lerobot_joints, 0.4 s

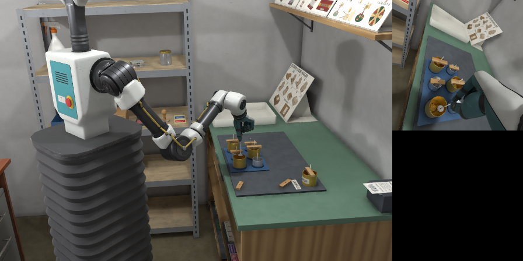R joints 23 19 98 28 -84 -13, 539 -301 163, 0 -1 -100, 95 31 0, 0, tips 15 37 125, 17 51 125, 6 44 72, -10 40 65, -22 39 59. Torso joints 428. Base. Camera -765 -1285 850, 67 64 -37, 68 -73 -3
{"j1.pos": 22.6, "j2.pos": 18.6, "j3.pos": 97.7, "j4.pos": 28.5, "j5.pos": -83.6, "j6.pos": -13.4, "grip.pos": 0, "thumb_x.pos": 14.5, "thumb_y.pos": 37.1, "thumb_z.pos": 124.7, "index_x.pos": 16.7, "index_y.pos": 51.0, "index_z.pos": 125.4, "middle_x.pos": 6.4, "middle_y.pos": 43.9, "middle_z.pos": 72.3, "ring_x.pos": -9.6, "ring_y.pos": 40.1, "ring_z.pos": 64.7, "little_x.pos": -21.6, "little_y.pos": 38.8, "little_z.pos": 58.5, "t1.pos": 428.3, "forward.pos": 0.0, "left.pos": 0.0, "turn_left.pos": 0.0}

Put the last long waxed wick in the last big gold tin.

{"j1.pos": 22.1, "j2.pos": 17.8, "j3.pos": 98.0, "j4.pos": 27.9, "j5.pos": -83.6, "j6.pos": -13.4, "grip.pos": 0, "thumb_x.pos": 14.9, "thumb_y.pos": 40.3, "thumb_z.pos": 123.8, "index_x.pos": 16.5, "index_y.pos": 52.5, "index_z.pos": 125.2, "middle_x.pos": 6.4, "middle_y.pos": 43.9, "middle_z.pos": 72.2, "ring_x.pos": -9.6, "ring_y.pos": 40.2, "ring_z.pos": 65.3, "little_x.pos": -21.4, "little_y.pos": 38.8, "little_z.pos": 58.4, "t1.pos": 428.4, "forward.pos": -0.1, "left.pos": 0.1, "turn_left.pos": 0.0}
